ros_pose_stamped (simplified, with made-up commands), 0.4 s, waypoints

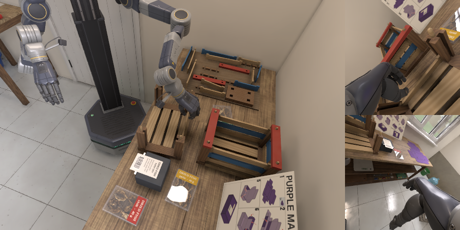R 357 -235 193, 0 0 -100, 100 0 0, 96, tips 15 -12 123, 21 106 124, 4 106 125, -13 107 122, -28 104 102. L 647 262 124, -15 15 -98, -78 -62 2, 15, tips 15 -32 124, 21 -62 125, 4 -62 125, -13 -63 122, -27 -64 109. Base. Camera 1102 -83 826, -54 31 -78, 43 90 6
right_pose: {position: {x: 0.3568, y: -0.2351, z: 0.1932}, orientation: {x: -0.708, y: -0.706, z: 0.000, w: 0.001}}
right_gripper: {position: 0.0960}
right_thumb: {thumb_x: 0.0149, thumb_y: -0.0120, thumb_z: 0.1231}
right_index: {index_x: 0.0211, index_y: 0.1056, index_z: 0.1242}
right_middle: {middle_x: 0.0039, middle_y: 0.1063, middle_z: 0.1253}
right_ring: {ring_x: -0.0125, ring_y: 0.1067, ring_z: 0.1216}
right_little: {little_x: -0.0282, little_y: 0.1044, little_z: 0.1022}
left_pose: {position: {x: 0.6472, y: 0.2618, z: 0.1239}, orientation: {x: -0.896, y: 0.432, z: 0.100, w: 0.036}}
left_gripper: {position: 0.0151}
left_thumb: {thumb_x: 0.0151, thumb_y: -0.0318, thumb_z: 0.1243}
left_index: {index_x: 0.0205, index_y: -0.0621, index_z: 0.1251}
left_middle: {middle_x: 0.0037, middle_y: -0.0617, middle_z: 0.1253}
left_ring: {ring_x: -0.0126, ring_y: -0.0627, ring_z: 0.1219}
left_little: {little_x: -0.0273, little_y: -0.0643, little_z: 0.1093}
base: {forward: 0.0000, left: 0.0000, turn_left: 0.000}

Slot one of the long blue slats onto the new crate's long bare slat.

right_pose: {position: {x: 0.3572, y: -0.2353, z: 0.1934}, orientation: {x: -0.708, y: -0.706, z: 0.000, w: 0.001}}
left_pose: {position: {x: 0.6300, y: 0.2816, z: 0.2028}, orientation: {x: -0.914, y: 0.392, z: 0.100, w: 0.031}}
left_gripper: {position: 0.0165}
left_thumb: {thumb_x: 0.0151, thumb_y: -0.0315, thumb_z: 0.1245}
left_middle: {middle_x: 0.0037, middle_y: -0.0627, middle_z: 0.1253}
left_ring: {ring_x: -0.0126, ring_y: -0.0629, ring_z: 0.1219}
left_little: {little_x: -0.0273, little_y: -0.0649, little_z: 0.1093}
